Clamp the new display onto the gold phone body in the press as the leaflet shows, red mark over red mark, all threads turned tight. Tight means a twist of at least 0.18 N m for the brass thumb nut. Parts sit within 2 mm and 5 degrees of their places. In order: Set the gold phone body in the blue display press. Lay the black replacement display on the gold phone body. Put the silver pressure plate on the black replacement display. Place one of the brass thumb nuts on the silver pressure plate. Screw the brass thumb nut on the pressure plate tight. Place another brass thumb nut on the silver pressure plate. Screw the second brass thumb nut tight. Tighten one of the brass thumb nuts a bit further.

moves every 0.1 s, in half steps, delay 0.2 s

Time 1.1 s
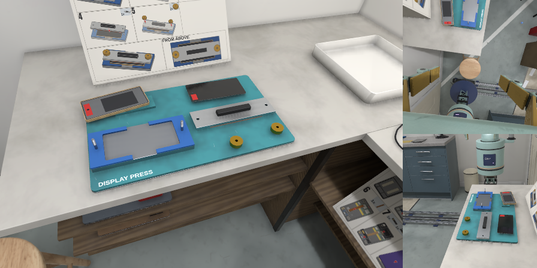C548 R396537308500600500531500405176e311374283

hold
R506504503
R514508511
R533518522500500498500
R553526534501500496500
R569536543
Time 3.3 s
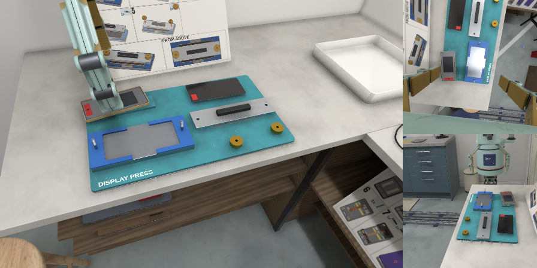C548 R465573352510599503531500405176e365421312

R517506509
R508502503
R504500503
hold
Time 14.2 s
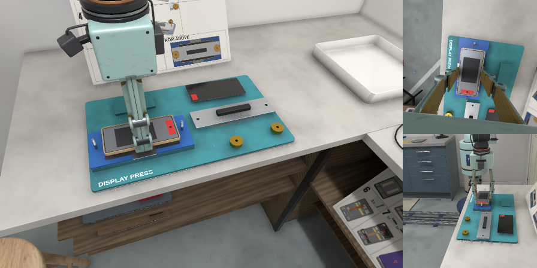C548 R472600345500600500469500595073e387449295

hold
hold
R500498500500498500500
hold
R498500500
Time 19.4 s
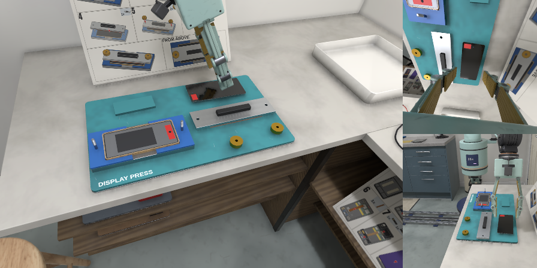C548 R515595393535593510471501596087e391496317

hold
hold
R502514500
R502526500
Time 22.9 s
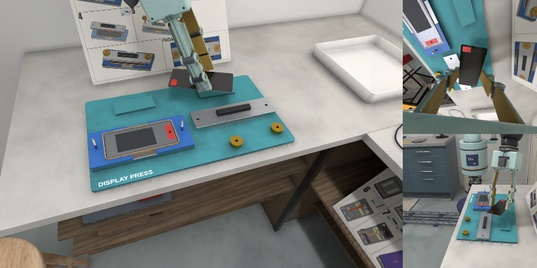C548 R502590379538592494522497598070e383470317

R453500447495566503500
R455500449495566503500
R456500451495566503500
R458502454495566503500
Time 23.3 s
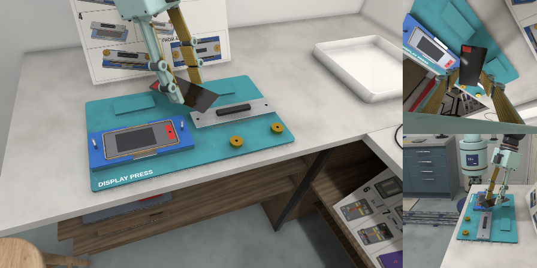C548 R493589367530593478563498577070e381467318

R461502458495566503500
R465502461497566504500
R467502461497566504500
R468502464497566504500
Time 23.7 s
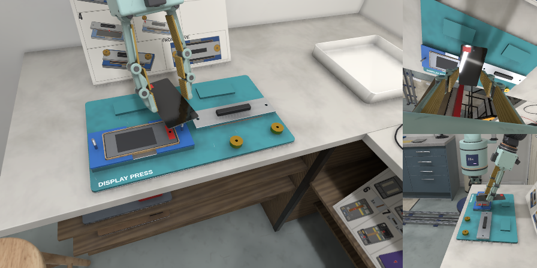C548 R484589359517593467591498541070e382472318

R469502468499566504500
R473502471499566504500
R475502471499566504500
R478502476499566504500
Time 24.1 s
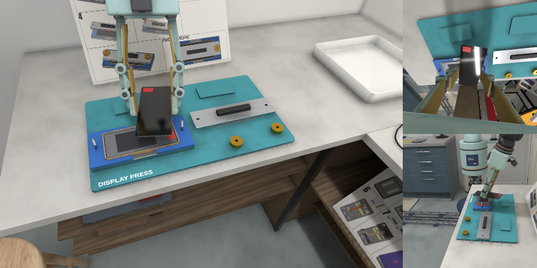C548 R478589352500593463600498495070e387478316

R480502478499566504500
R483504481499566504500
R484502485501566504500
R486502487501564504500
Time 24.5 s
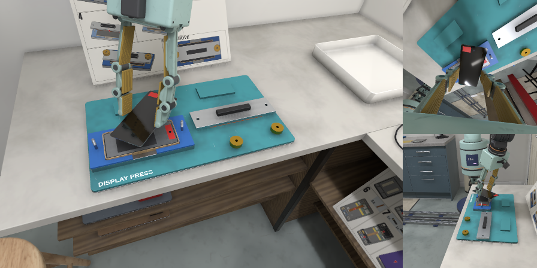C548 R474589347483593467587498450070e392485311

R490502488501564504500
R493502493502562502500
R495500493502556502500
R494504497504546503500
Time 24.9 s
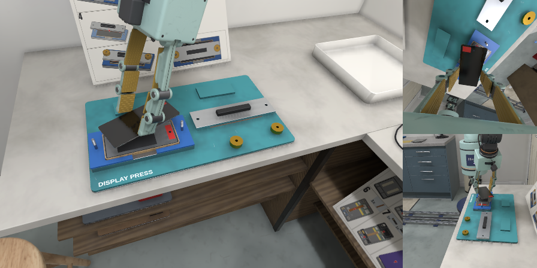C548 R471589345469593480552499415070e397488304

R498514498502532500500
R500526498502520500500
R500538500502510500500
R500542500
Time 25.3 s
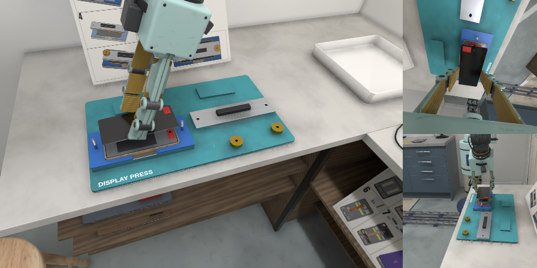C548 R471592345465593487534500406070e400487300

R500530500
R502518498
hold
R500502500
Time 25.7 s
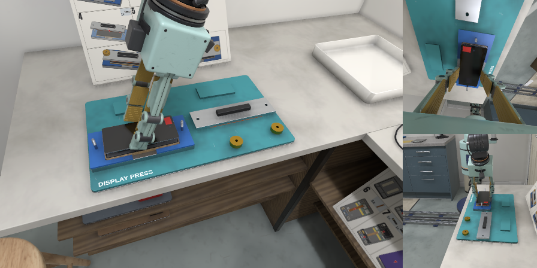C548 R471599344464593488532501405070e401491299

hold
hold
hold
R500504500
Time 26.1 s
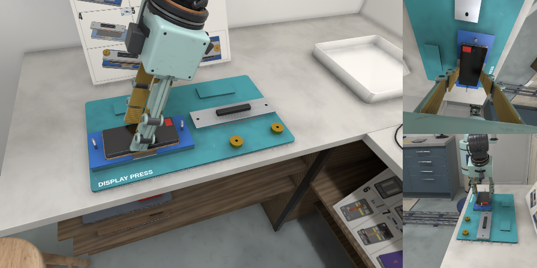C548 R471599344465593488532501405070e401490299

R498506500
R498508500
R498506502
R500506502
hold
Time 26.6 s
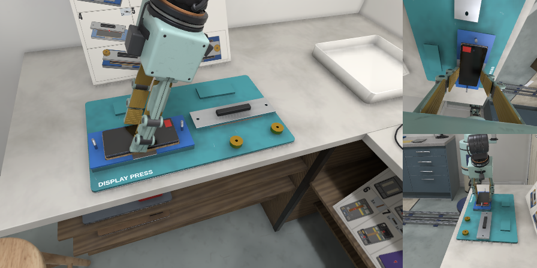C548 R471600344465593488532501405070e401491299

hold
R500500500500500500513
hold
hold
hold
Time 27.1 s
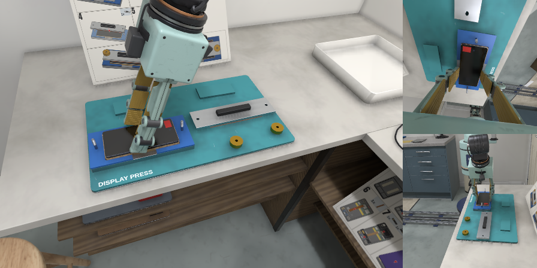C548 R471601345465593488532500405070e401491300

hold
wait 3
R501500496
R501500492
R503500493
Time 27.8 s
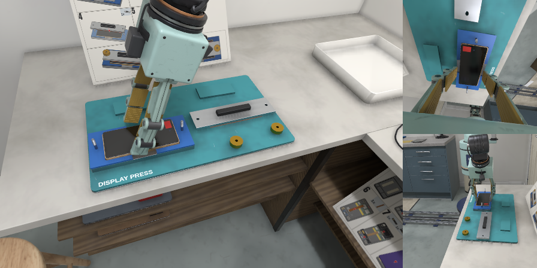C548 R471601345465593488532500405083e401491300

R503500493
hold
R501500496
hold
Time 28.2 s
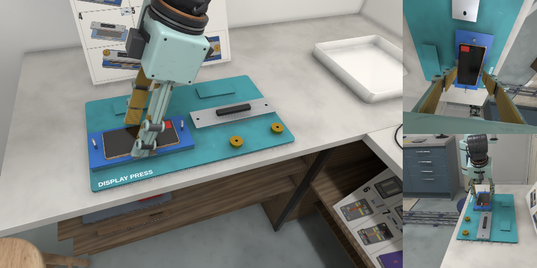C548 R471601343464593488532500405083e401490299

hold
hold
R500486500
R500470500
R504450503500500498500
